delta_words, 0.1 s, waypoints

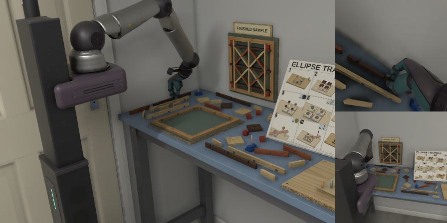R -13 609 1840, -3 100 5, -59 -6 81, 3, tips 15 37 124, 24 55 126, 7 56 125, -9 40 58, -21 40 52. Base. Camera 1508, -3 35 94, 100 8 0

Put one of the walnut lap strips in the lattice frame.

R right 0 tipaway 1 tipleft 1 close 3t502513495i498493497m499495497r500500500l500500500 B500499500
